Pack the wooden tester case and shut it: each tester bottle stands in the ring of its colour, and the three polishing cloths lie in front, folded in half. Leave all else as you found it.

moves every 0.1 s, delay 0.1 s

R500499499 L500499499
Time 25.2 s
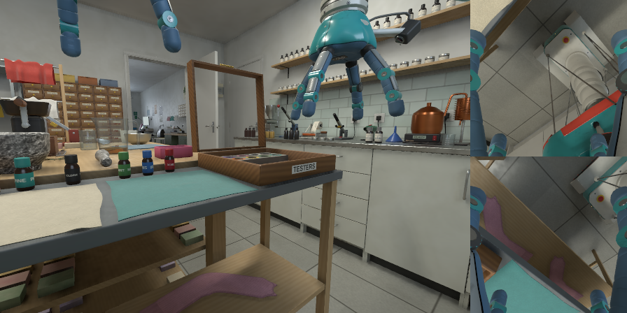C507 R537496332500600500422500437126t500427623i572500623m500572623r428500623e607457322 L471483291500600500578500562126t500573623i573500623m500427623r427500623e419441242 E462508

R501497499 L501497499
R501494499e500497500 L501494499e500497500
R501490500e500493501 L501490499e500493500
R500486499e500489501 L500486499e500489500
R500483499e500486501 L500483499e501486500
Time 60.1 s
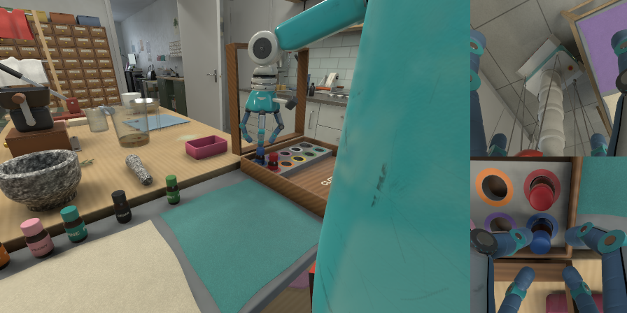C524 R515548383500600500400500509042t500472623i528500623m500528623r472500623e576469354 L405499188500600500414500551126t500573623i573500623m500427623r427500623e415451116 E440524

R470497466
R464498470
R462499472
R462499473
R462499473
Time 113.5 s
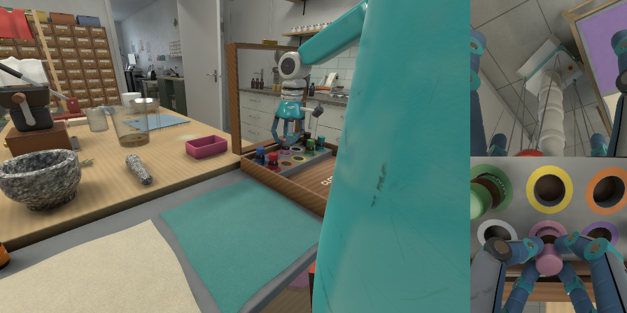C524 R539558404500600500400500508022t500484624i517500623m500519623r482500623e578471353 L405499188500600500414500551126t500573623i573500623m500427623r427500623e415451116 E440524

Rt500488500i511500500m500511500r489500500
Rm500508500r492500500
Rm500505500
hold
Rr499500500
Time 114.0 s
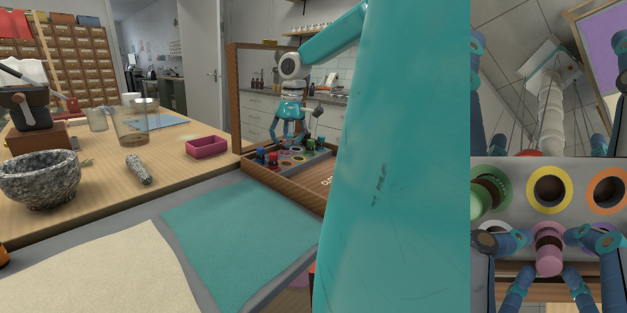C524 R539558404500600500400500508042t500472624i527500623m500527623r473500623e578471353 L405499188500600500414500551126t500573623i573500623m500427623r427500623e415451116 E440524

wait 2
R500492500
R500483499
R497473495
R492468490
R482477479
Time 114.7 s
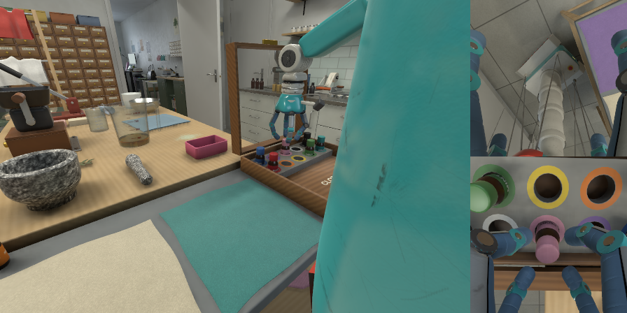C524 R538552403500600500400500508042t500472624i528500624m500527623r472500623e578466352 L405499188500600500414500551126t500573623i573500623m500427623r427500623e415451116 E440524

R473490468
R469497464499500501500
R468498463
R467499464
R466499465
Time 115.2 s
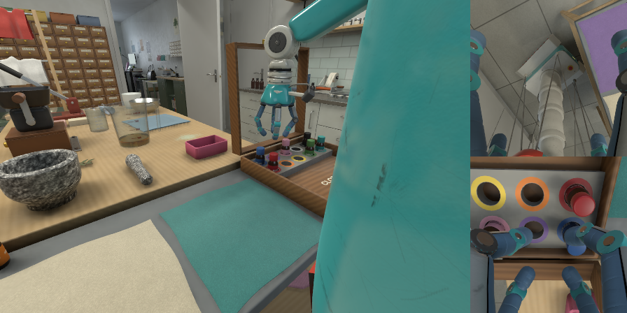C524 R524546387500600500400500508042t500472624i528500624m500527623r472500623e578460351 L405499188500600500414500551126t500573623i573500623m500427623r427500623e415451116 E440524

R464499467
R462498470
R461498471
R461499471
R461499471
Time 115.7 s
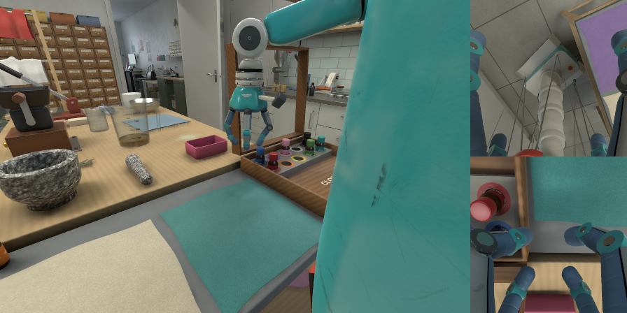C524 R504546370500600500400500508042t500472624i528500624m500527623r472500623e573473356 L405499188500600500414500551126t500573623i573500623m500427623r427500623e415451116 E440524

R461499471
R461499471
R462499472
R462499472
R461499471
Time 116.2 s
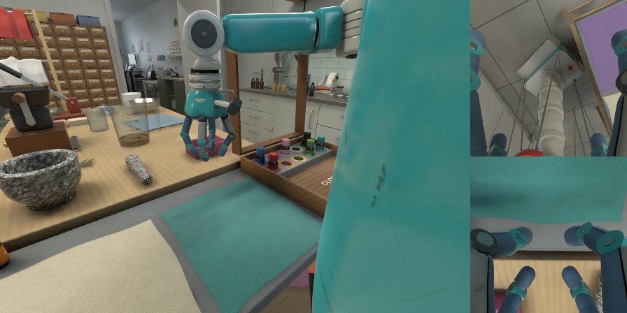C524 R482546354500600500400500508042t500472624i528500624m500527623r472500623e555490360 L405499188500600500414500551126t500573623i573500623m500427623r427500623e415451116 E440524

R461498471
R462499471
R462499471
R461499471
R461498471
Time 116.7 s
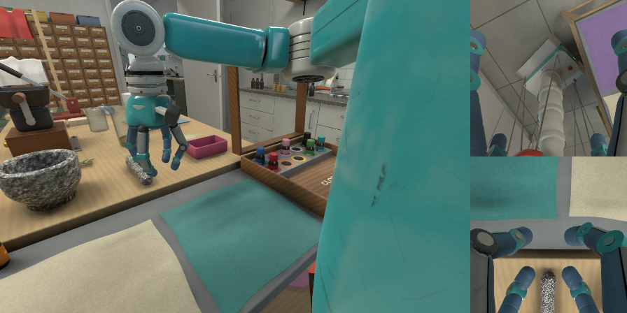C524 R461546338500600500400500508042t500472624i528500624m500527623r472500623e531500358 L405499188500600500414500551126t500573623i573500623m500427623r427500623e415451116 E440524

R461498471
R462499471
R462499471
R460499473
R459500474499500501500
